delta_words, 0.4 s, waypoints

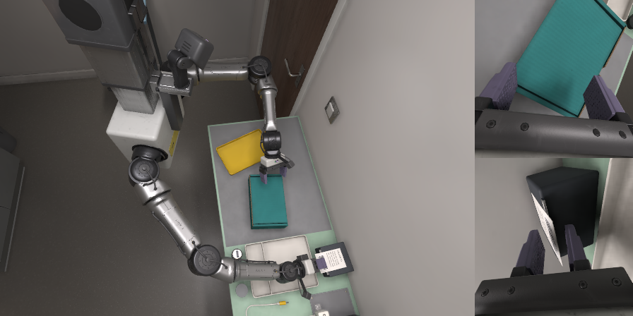R 406 1142 48, 92 34 20, -33 94 -7, 30. L 223 1077 405, 14 76 -64, -89 -18 -41, 90. Base. Camera 1220, 5 91 41, 100 -6 0

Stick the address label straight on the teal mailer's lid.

R right 3 tipaway 0 close 30 L right 0 B500500500
